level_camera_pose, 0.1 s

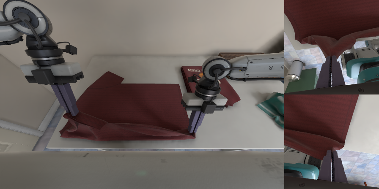R 213 416 111, 0 90 -44, 100 0 0, 4. L -248 311 145, 0 90 -44, 100 0 0, 3. Base. Head 0 55. Camera 1314, 0 82 57, 100 0 0
R553604278500590456600500500004 L438578286500590456600500500003 B500500500 E500500

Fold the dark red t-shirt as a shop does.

R553605279500589454600500500002 L438579289500589455600500500002
